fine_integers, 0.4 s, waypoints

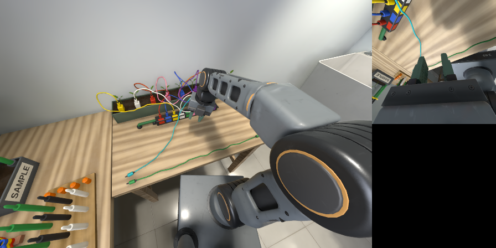R 377 131 183, 3 23 -97, -17 -96 -23, 32. Base. Head 1 53. Camera 14 168 603, 60 1 -80, 2 -100 0
37743,13080,18274,-28955,2474,-86,3184,0,0,0,172,9238

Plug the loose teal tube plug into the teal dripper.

29095,24691,17434,-26898,5963,4828,3184,-5,1,2,163,9236
